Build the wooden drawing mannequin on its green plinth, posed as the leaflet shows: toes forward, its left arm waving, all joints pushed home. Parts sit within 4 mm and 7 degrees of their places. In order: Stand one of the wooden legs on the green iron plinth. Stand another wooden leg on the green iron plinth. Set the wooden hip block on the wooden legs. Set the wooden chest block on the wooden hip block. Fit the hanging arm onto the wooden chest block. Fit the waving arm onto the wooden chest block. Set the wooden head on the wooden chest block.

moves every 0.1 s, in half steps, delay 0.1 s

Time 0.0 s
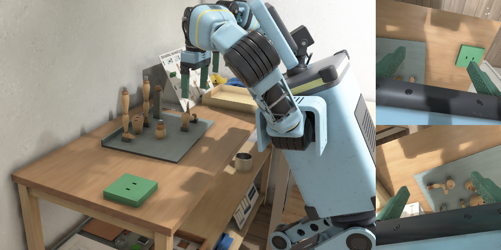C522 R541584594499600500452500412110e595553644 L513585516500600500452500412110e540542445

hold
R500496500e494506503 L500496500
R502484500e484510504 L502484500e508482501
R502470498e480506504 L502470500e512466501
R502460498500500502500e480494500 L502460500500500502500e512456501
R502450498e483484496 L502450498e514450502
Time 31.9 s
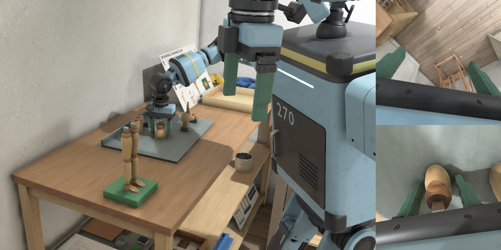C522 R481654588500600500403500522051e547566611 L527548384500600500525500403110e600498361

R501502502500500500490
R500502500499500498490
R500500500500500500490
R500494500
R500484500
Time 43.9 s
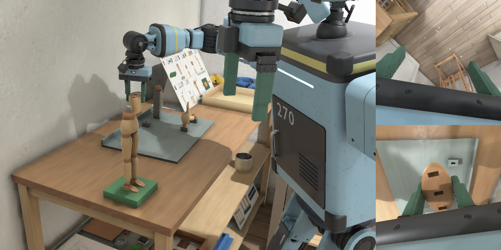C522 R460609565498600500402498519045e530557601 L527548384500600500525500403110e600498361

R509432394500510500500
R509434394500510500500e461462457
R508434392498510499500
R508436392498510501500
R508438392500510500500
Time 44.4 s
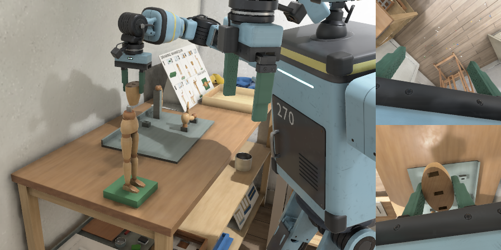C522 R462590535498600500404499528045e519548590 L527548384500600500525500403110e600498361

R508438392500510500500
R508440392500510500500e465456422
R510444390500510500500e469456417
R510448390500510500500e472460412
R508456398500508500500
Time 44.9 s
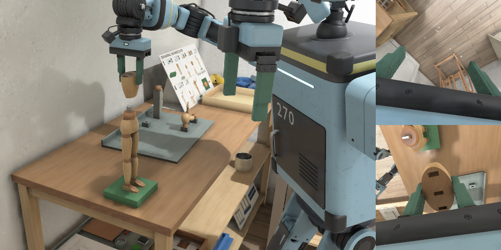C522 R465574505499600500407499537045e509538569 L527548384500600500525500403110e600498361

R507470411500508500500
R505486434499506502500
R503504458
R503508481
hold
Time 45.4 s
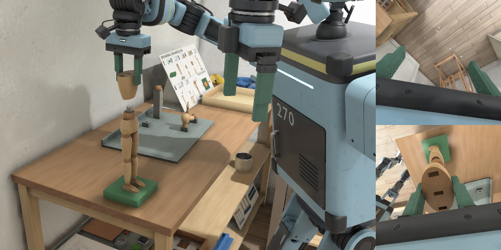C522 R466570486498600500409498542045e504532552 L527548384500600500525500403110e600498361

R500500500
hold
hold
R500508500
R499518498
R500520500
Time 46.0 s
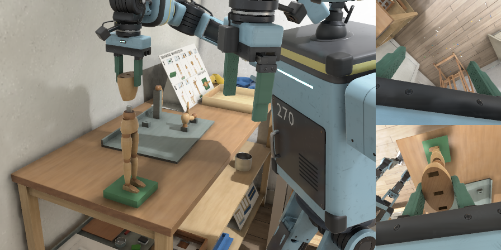C522 R466571486498600500409498542045e504533552 L527548384500600500525500403110e600498361

R500516500500502500500
R500510500
hold
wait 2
R500500500
R500502500
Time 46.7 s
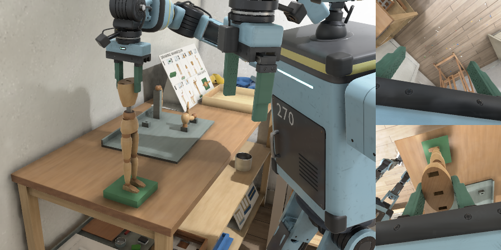C522 R466574486498600500410498543045e504535552 L527548384500600500525500403110e600498361

R500506500
R500510500
R500514500
R500518500
R500518500
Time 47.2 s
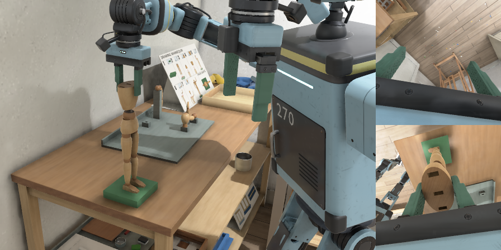C522 R466577486498600500410498543045e503536552 L527548384500600500525500403110e600498361

R500516500
R500510500
hold
hold
R500502500
R500500500500500500525
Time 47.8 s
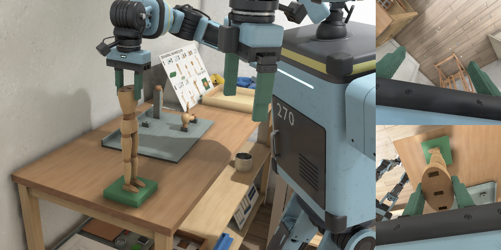C522 R466580486498600500410498543045e503537553 L528548384500600500525500403110e600498361

hold
hold
R500498500
R500494500
R500474500
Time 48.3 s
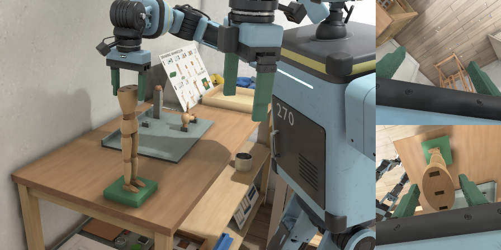C522 R466579486498600500410498543070e503537553 L527548384500600500525500403110e600498361

R499450504500502500480
R501436529500516500500
R503436557500532500500e522468536
R504460586499548498500e527480561
R505486604499560498500e529498579
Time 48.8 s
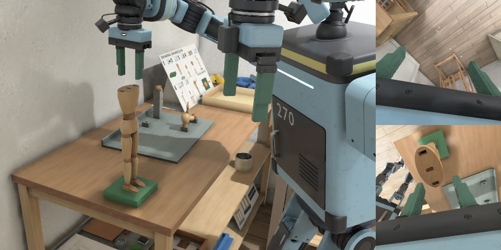C522 R467565494498600500418498557050e506531556 L528548384500600500525500403110e600498361

R505506611502564499500e533510586
R505510611502564499500e537514583
R505516611500562500500e538518579
R505520611500562500500
R505524611501564498500
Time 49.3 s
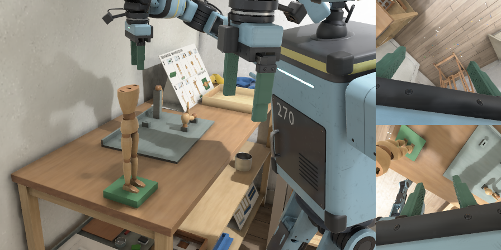C522 R468568525499600500465499594050e516534579 L527548384500600500525500403110e600498361

R505522611502564499500
R506528608500562500500
R506530608500562500500
R505530611502564499500
R505530611502564499500
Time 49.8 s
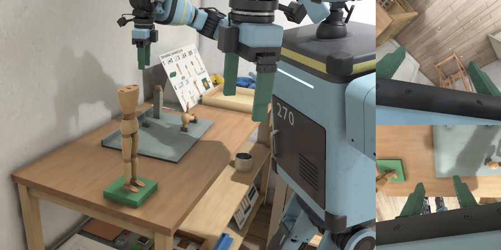C522 R470575555500600500526500597050e528543597 L527548384500600500525500403110e600498361

R504534609500562500500
R504536609500562500500
R505536611500564500500
R505536611502564499500
R504538609502562499500
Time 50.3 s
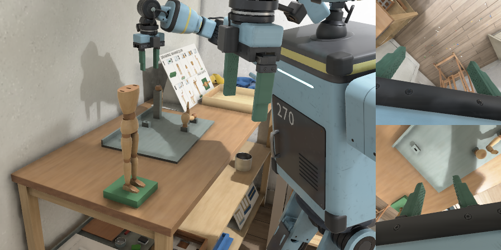C522 R471585586500600499577500564050e540553607 L527548384500600500525500403110e600498361

R504540609502562501500
R505540611502562501500
R507542610500562500500
R504546609500564500500
R504548607502562501500
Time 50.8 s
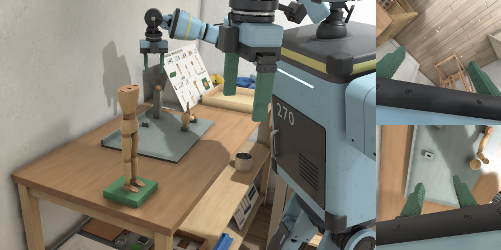C522 R473596617501600499600500509050e548558611 L527548384500600500525500403110e600498361

R503546596502556501500
R503542582502546501500
R501536558502532501500
R499530533502520499500e491494496
R498518515502510499500
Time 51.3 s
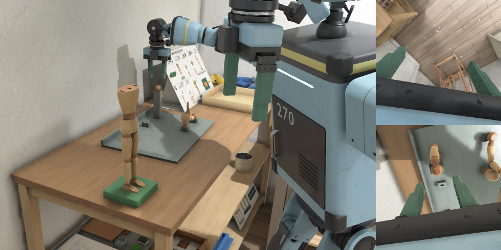C522 R475608638500600500594500465050e546560611 L527548384500600500525500403110e600498361

hold
hold
hold
R502520499
R504540501499500502500
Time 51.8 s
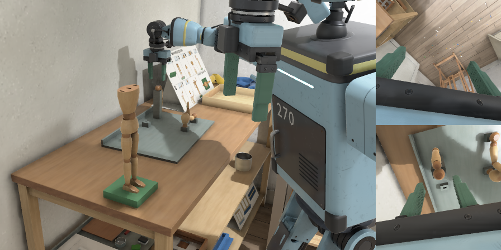C522 R474610640500600500593500463050e545559610 L527548384500600500525500403110e600498361

R504548501
R502544499501500502460
R500530500500500500460
R500512500500500500460
R498502501500500500471
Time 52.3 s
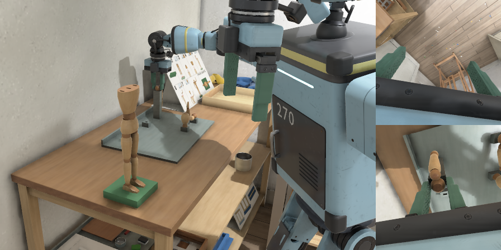C522 R475620640499600500593500463024e547561611 L527548384500600500525500403110e600498361

R500502500
hold
R500500500
R500494500
R500484500
R500472500
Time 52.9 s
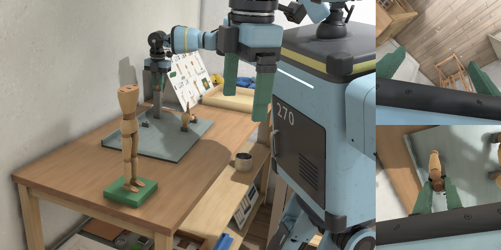C522 R475620640500600500593500463023e546561611 L527548384500600500525500403110e600498361

R500464500
R500464500
R500468500
R500482500
R500494500
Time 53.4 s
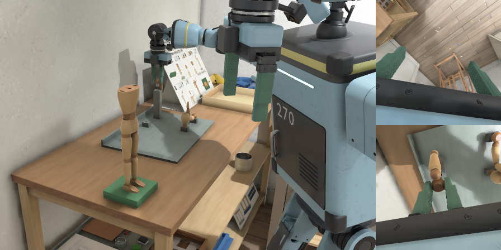C522 R475611640499600500593501463023e547560611 L527548384500600500525500403110e600498361

hold
hold
R499472498500498500500
R499442496
R496414493500496500500
R494394487502492499500
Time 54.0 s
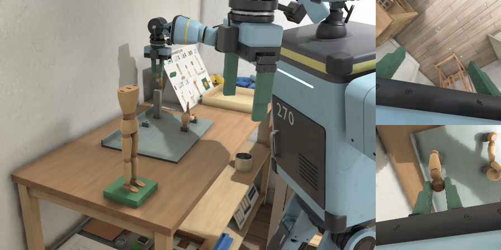C522 R475604639499600500593501463023e546559611 L527548384500600500525500403110e600498361

R491382475501486498500
R488382464501482498500e467450478
R485386452501474498500e470442473
R483392443502468499500e469438471
R477400430500462500500e476430465 Le501498502
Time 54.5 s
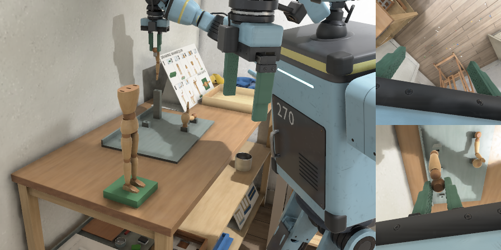C522 R472573632500600501598500478023e539547606 L527548384500600500525500403110e600498361

R476408417499454498500e481422460 Le500502500
R475420407501448498500e484432457
R471426398500444500500e481438453
R469442392500440500500e479448452
R469454386500436500500e477460454
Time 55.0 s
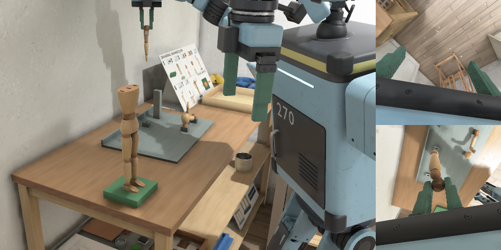C522 R465549608500600502597499523023e533528594 L527548384500600500525500403110e600498361

R470466382500434500500e476470457
R470474380500434500500e473474453
R470484380500434500500
R472490379498434501500
R474496381498434501500
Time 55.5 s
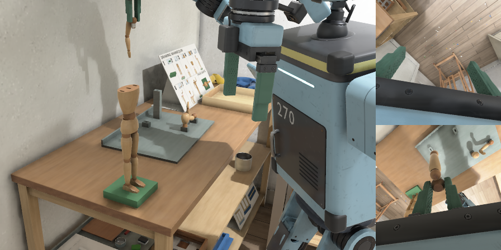C522 R457540576499600503565499576023e526520581 L527548384500600500525500403110e601498361

R476500380500434500500
R478506380501434502500
R480512379501434502500
R482516379498434501500
R484520378498434501500e472498435
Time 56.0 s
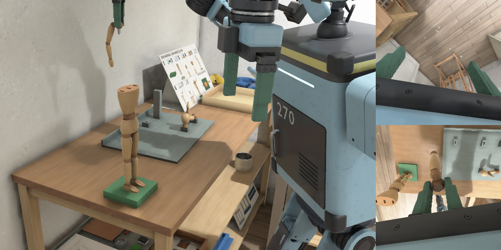C522 R450541542497600502506498600023e517518566 L527548384500600500525500403110e600498361

R486524379498434501500
R492528378500434500500
R498532378498434501500
R505536379498436501500
R516542382498436501500
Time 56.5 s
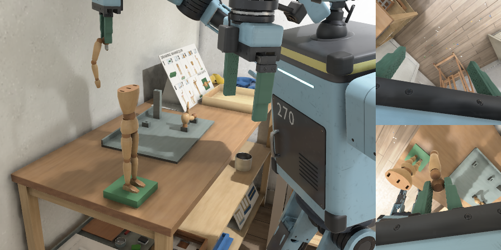C522 R447548508496600499445499584023e510520548 L527548384500600500525500403110e600498361

R527544385498440501500
R541542406500450500500
R554538430500462500500e499502496
R553528459498478501500e504494515
R545516482498492501500
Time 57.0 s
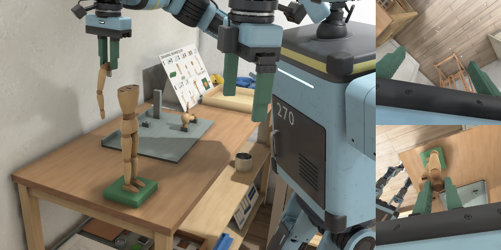C522 R456559480497600498411498546023e507523538 L527548384500600500525500403110e600498361

R526506495
R508504500499500498500
hold
hold
R502508506
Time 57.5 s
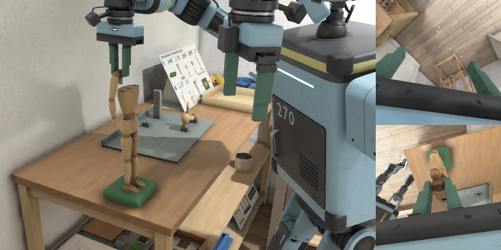C522 R462562477497600497409499542023e507522541 L527548384500600500525500403110e600498361

R503518512
R503522510
R501516502
R500508500
hold
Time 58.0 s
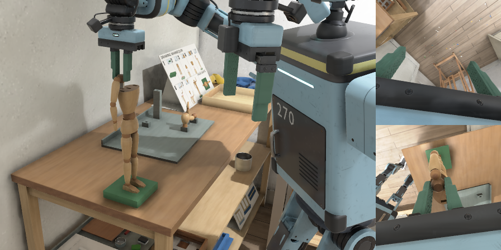C522 R463566479497600497409499542023e507524544 L527548384500600500525500403110e600498361

R500500500
hold
hold
R500502500
R502504501
R501508502
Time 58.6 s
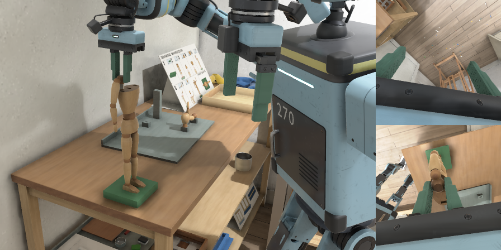C522 R463566479497600497409499542023e507524544 L527548384500600500525500403110e600498361

R500512500
R500516500
R500518500
R500520500
R500518500
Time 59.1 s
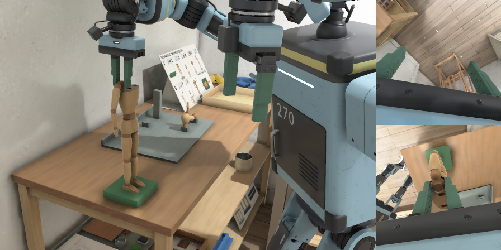C522 R463570479497600497409499542023e506526545 L527548384500600500525500403110e600498361

R500510500
hold
hold
R500502500
R500500500500500500528
hold
